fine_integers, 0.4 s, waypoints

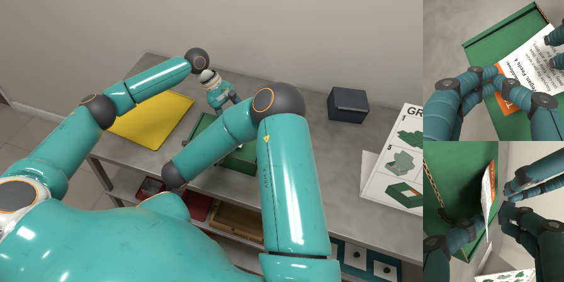R 464 -17 976, 87 -32 -38, 40 2 92, 18, tips 0 -18 145, 12 17 147, -12 17 147. L 550 -21 977, -4 -60 -80, -84 45 -29, 0, tips 0 6 144, 12 -3 146, -12 -2 146. Base. Camera -40 -137 1633, 58 21 -79, 34 -94 0
46394,-1665,97601,15597,12873,6909,1802,0,-1821,14547,1151,1701,14676,-1151,1682,14675,54977,-2091,97727,12843,-23700,7609,0,0,642,14433,1152,-256,14593,-1151,-239,14569,0,0,0

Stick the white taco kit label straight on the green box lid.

47897,-1274,97105,15904,12906,6361,1808,0,-1850,14556,1151,1689,14681,-1151,1606,14669,54592,-1592,98300,8522,-27022,6064,0,0,443,14433,1151,-182,14529,-1152,-186,14606,6,15,1
